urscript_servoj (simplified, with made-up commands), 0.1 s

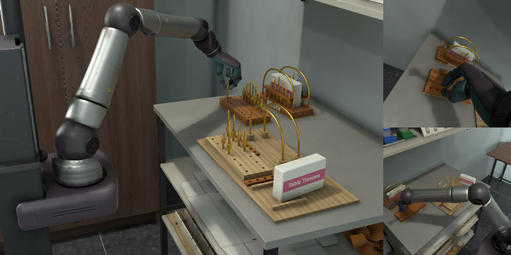R joints -39 37 -6 67 -27 52 57, 627 315 87, 0 0 -100, 98 -18 0, 5, tips 15 35 124, 24 54 125, 6 56 125, -10 43 56, -22 41 51. Torso joints 503. Base. Camera -50 -1226 668, 30 86 -41, 94 -33 0
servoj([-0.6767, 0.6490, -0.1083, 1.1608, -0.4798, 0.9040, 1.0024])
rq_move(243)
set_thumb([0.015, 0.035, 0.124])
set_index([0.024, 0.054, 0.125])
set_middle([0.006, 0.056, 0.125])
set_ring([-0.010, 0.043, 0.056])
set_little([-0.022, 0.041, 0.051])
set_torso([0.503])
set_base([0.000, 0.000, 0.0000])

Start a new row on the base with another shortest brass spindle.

servoj([-0.6795, 0.6522, -0.1105, 1.1667, -0.4826, 0.8945, 1.0097])
rq_move(255)
set_thumb([0.014, 0.044, 0.121])
set_index([0.023, 0.051, 0.124])
set_middle([0.006, 0.051, 0.123])
set_ring([-0.010, 0.043, 0.055])
